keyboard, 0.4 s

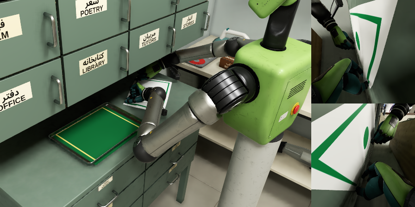R -26 840 1511, -74 56 37, -46 -2 -89, 17, tips 18 25 125, 15 69 125, 6 44 74, -10 40 66, -22 39 60. L -68 845 1292, -82 55 15, -17 1 -98, 5, tips 14 -32 124, 16 -59 124, 6 -43 73, -10 -41 64, -21 -40 58. Camera 1706, 4 55 83, 100 -8 0

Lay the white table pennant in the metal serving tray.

R> d1 f2 s7 thumb -2 0 0 L> z2 middle 0 0 1 ring 0 0 2
